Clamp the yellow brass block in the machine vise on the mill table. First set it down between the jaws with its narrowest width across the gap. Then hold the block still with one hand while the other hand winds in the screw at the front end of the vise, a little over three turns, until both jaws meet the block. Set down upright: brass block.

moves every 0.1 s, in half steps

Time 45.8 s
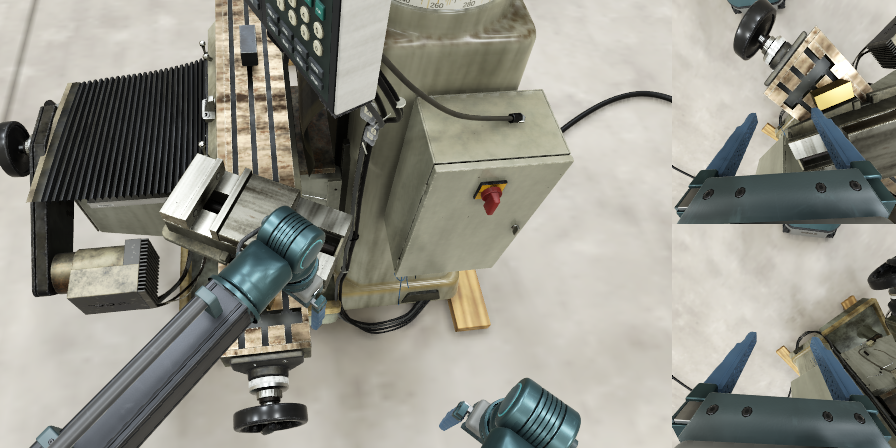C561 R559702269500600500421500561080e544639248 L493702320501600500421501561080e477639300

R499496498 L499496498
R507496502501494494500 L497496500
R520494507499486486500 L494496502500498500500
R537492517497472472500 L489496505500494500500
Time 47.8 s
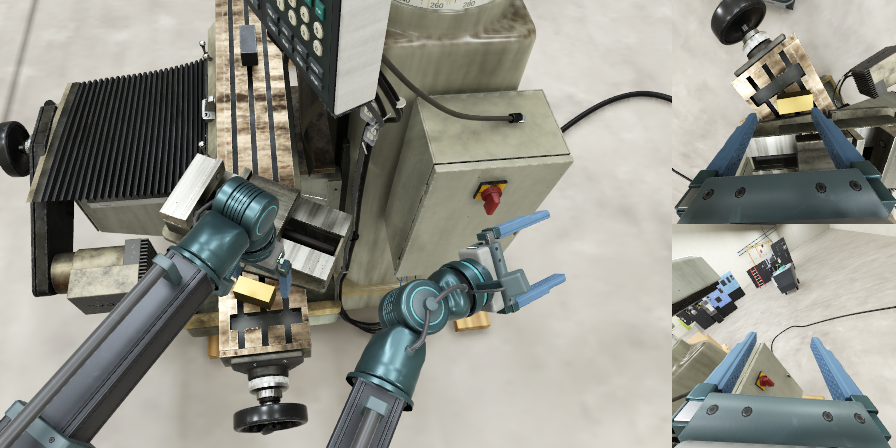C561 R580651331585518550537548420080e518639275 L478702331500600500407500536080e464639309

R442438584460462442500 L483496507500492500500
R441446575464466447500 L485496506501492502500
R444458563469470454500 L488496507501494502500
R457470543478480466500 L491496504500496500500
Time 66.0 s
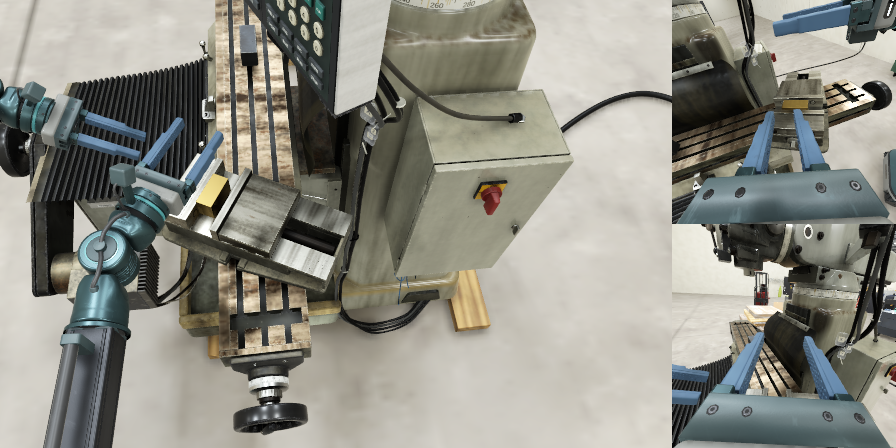C561 R452659379535501594594500465058e433658295 L424681386593536492488510401028e367658365

R501546494e500542500 L500546497e501542502
R501544494e500542500 L500542497e500542500
R500542497e500542503 L499540496e498542501
R500544497e500542503 L499544496e500542500
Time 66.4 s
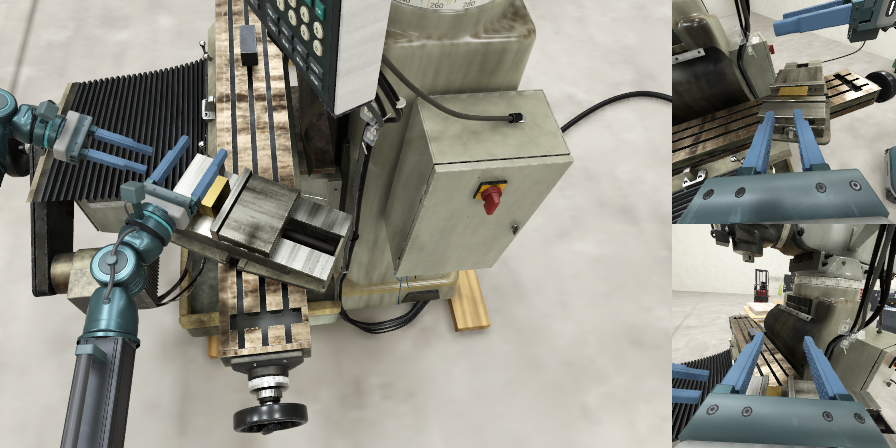C561 R452669379535502594594500465058e433668295 L424692386593537492488510401028e367668365

R499542496e500542503 L500544497e500542500
R499540496e501542502 L500540497e501542502
R500542497e500542503 L500542497e500542500
R500542497e500542503 L500542497e500542500
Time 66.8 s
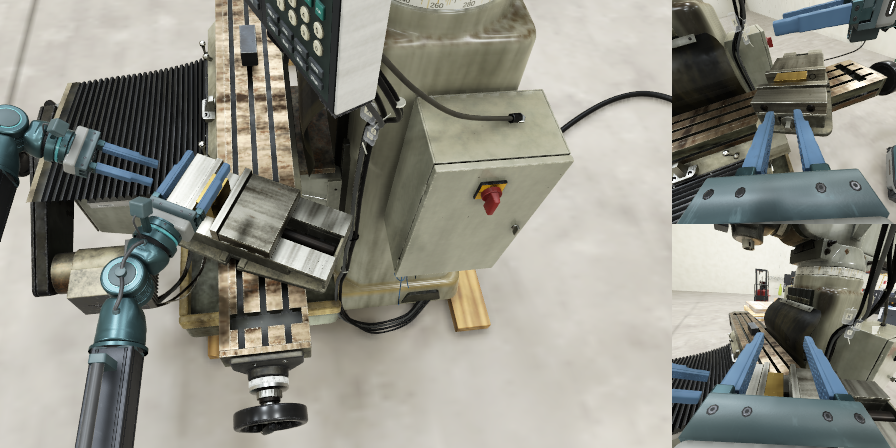C561 R452679379535502594594500465058e433678295 L424702386592537492488510401028e367678365

R502542496e501542502 L500540497e500542500
R502542496e501542502 L502542496e500542500
R500542497e500542503 L499542496e500542500
R499544496e500542503 L499542496e500542500
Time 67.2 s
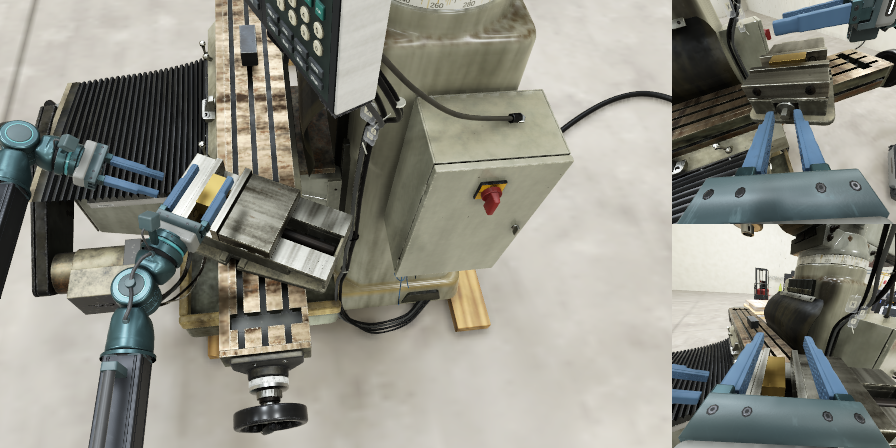C561 R452689379535502594594500465058e433688295 L424712386593537492488510401028e367688365

R499540496e498542501 L500540497e498542501
R500532497e500542503 L500532497e498542501
R500520497e500532503 L500520497e497532502
R500506497e501514502 L500506497e498514501
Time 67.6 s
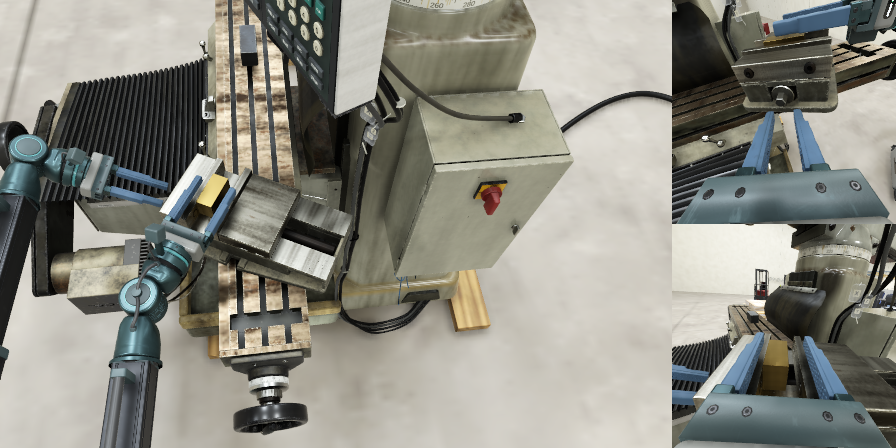C561 R452698379535500594594500465058e433697295 L423720386593536492488510401028e366697365

hold
hold
hold
R500496497500500500486 L502494496500500500495
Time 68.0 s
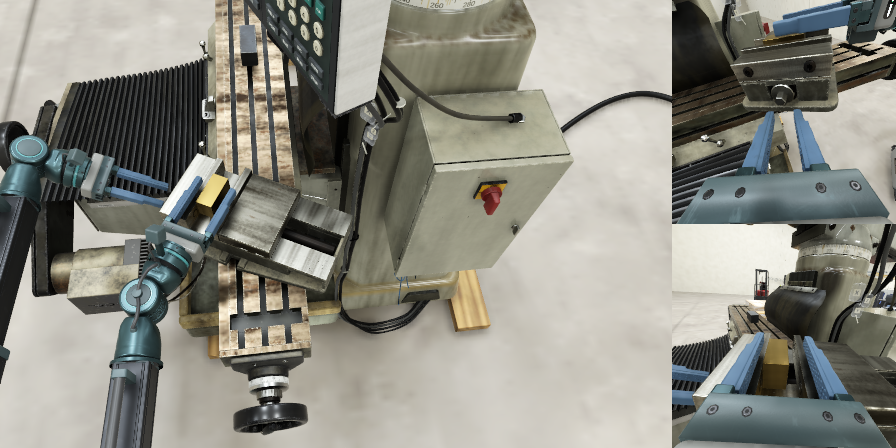C561 R452698379535500594594500465058e433697295 L424720386593536492488510401028e367697365

R499498496 L508492497502500499500
R498500497498500501500 L518490497
R496504498497498502500 L523490498500500497500
R496504498 L525490497500500497500
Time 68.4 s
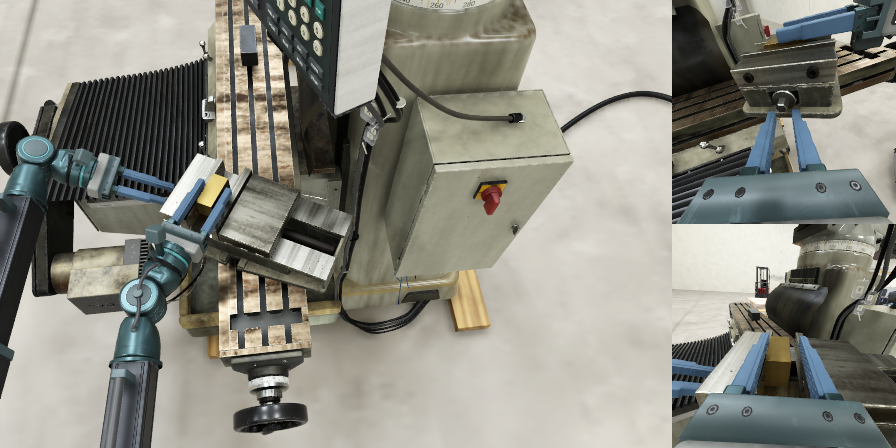C561 R451699379534502594594500466044e433697295 L427719386594535493488511401023e369697365

R498502497497498500500 L522492496
R498500497 L516492495502500499500
R499498496498500501500 L509494496
hold
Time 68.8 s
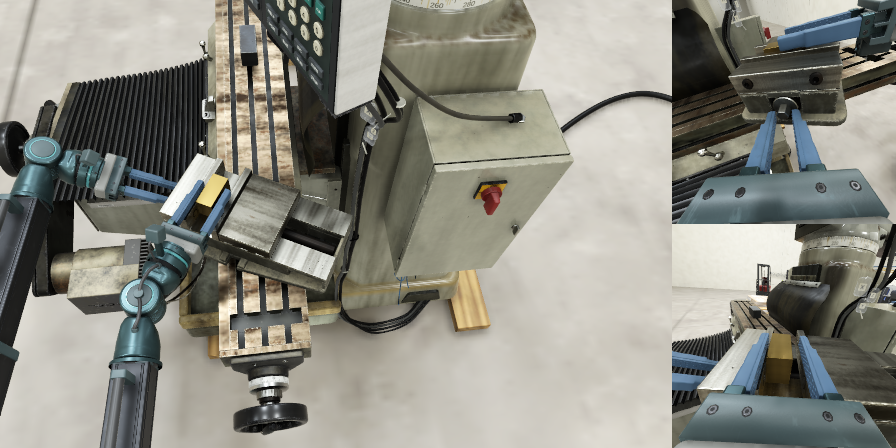C561 R451700379534504594594500466044e433697294 L430719386594534493488511401023e372697365

R500496497
R500496497500500500460 L500494497
R500496497500500500460
R500494497500500500460
hold
R500494497500500500460
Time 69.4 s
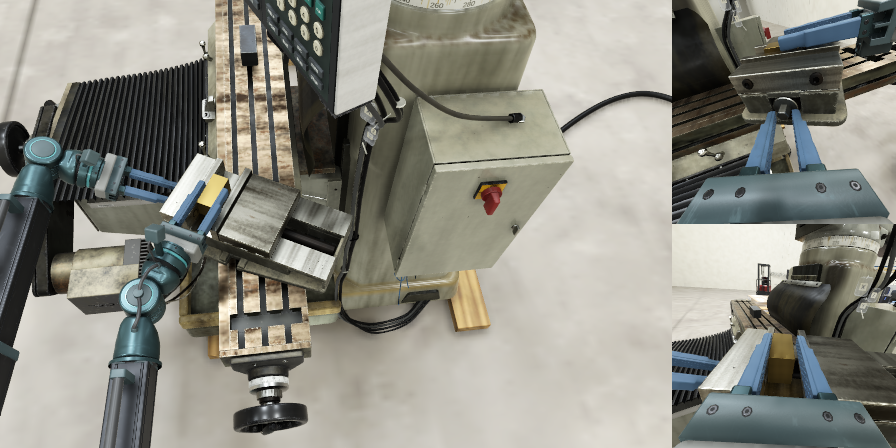C561 R450700379534504594594500466032e432697295 L430719386594534493488511401023e372697365

R504496495500500500468
L502494496500500500477
hold
hold
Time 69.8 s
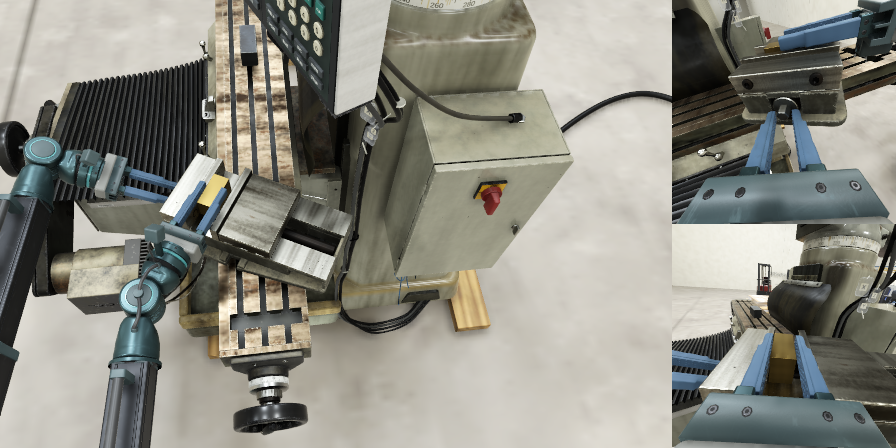C561 R450700379533504594594500466032e433697295 L431719386594534493488511401023e372697365

hold
hold
hold
hold
hold
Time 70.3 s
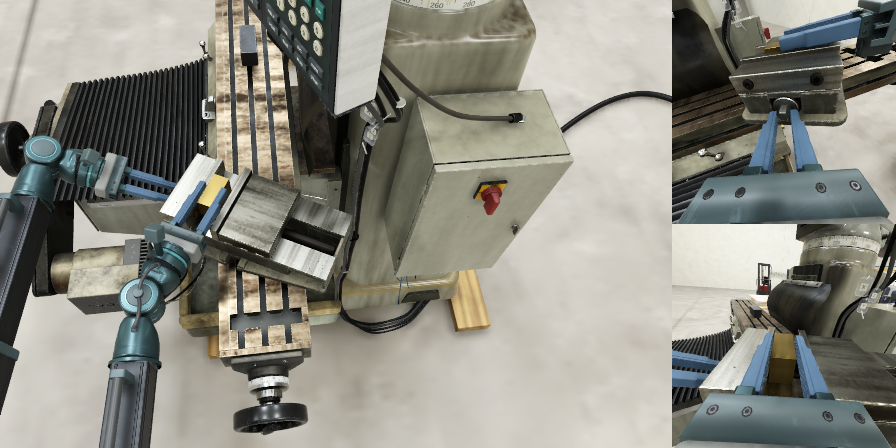C561 R450700379534504594594499466032e433697295 L431719386594534492488511401018e372697365

L500496497539514496500
L500494497579528492500
L502494496593532492500
L504494495593534492500
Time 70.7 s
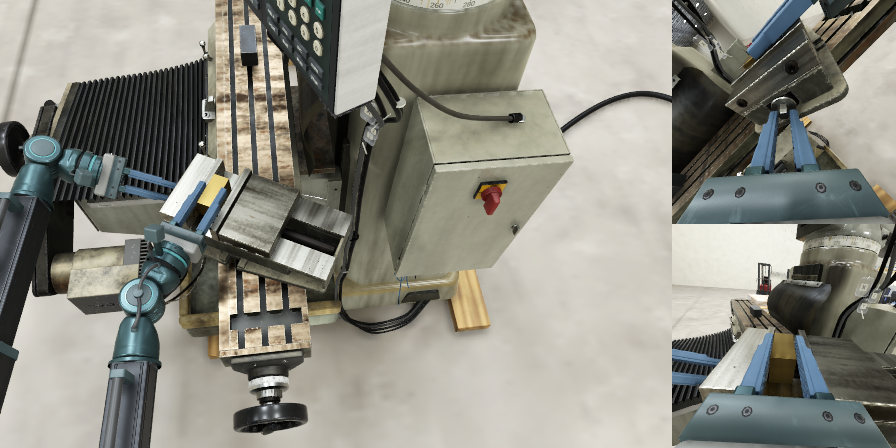C561 R450700379534504594594499466032e433697295 L430719387594534493473562426016e372697365

L504494495593534492500
L504494495589534493510
L501496494556524496506
hold
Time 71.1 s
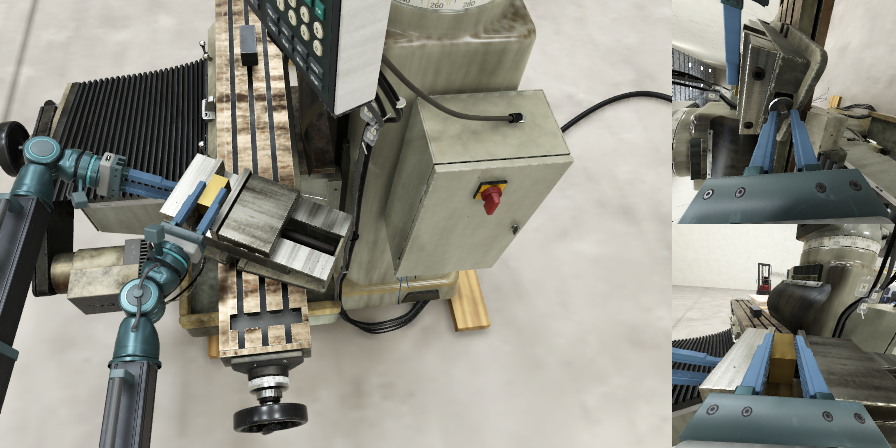C561 R450700379534504594594499466032e433697295 L431718387594533494467590471018e372697365

hold
hold
hold
L500496497494498502500
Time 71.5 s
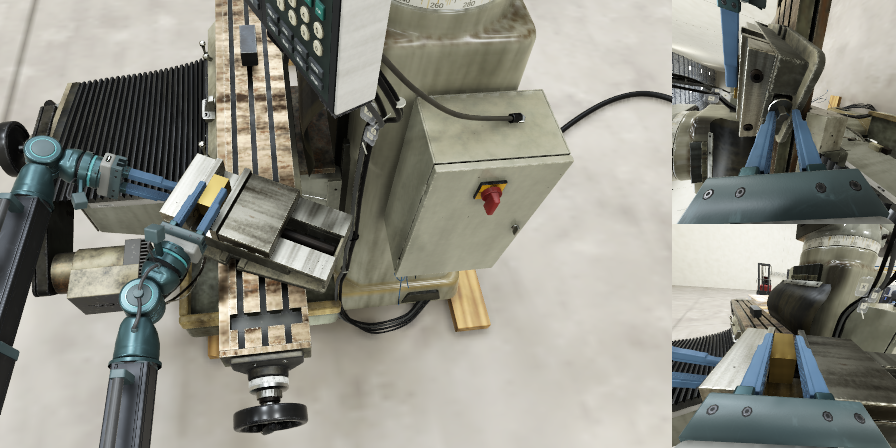C561 R450700379534504594594500466032e433697295 L431719387594533493466589471023e372697365

L498496497461486504500
L496496498426472507500
L496496498411466507500
L499496496409466507500
